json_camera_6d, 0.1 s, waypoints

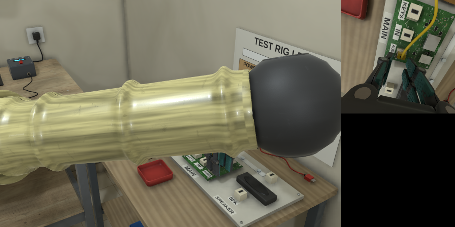R 139 144 962, 2 89 46, 87 -24 43, 32. Base. Camera 645, -1 -88 -47
{"arm": {"position": [0.139, 0.144, 0.962], "rotation": [-0.492, -0.391, 0.778, 0.870, -0.239, 0.430], "gripper": 0.032}, "base": [0.000, 0.000, 0.000]}

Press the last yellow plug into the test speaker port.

{"arm": {"position": [0.139, 0.140, 0.959], "rotation": [-0.491, -0.391, 0.778, 0.871, -0.238, 0.430], "gripper": 0.032}, "base": [0.000, 0.000, 0.000]}
